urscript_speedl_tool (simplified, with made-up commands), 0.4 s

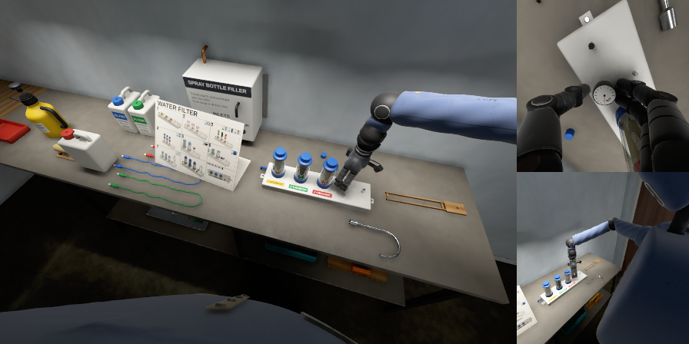R 366 761 535, 0 100 0, -74 0 -68, 43, tips 0 -33 177, 15 32 178, -15 33 178. Base. Camera 830, 0 80 61, 100 0 0

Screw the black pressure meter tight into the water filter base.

speedl(in_tool([-0.005, 0.000, 0.000, 0.00, 0.00, -1.33]), a=5)
rq_move(183)
set_thumb([0.000, 0.000, 0.000])
set_index([0.000, 0.000, 0.000])
set_middle([0.000, 0.000, 0.000])
set_base([0.000, 0.000, 0.000])
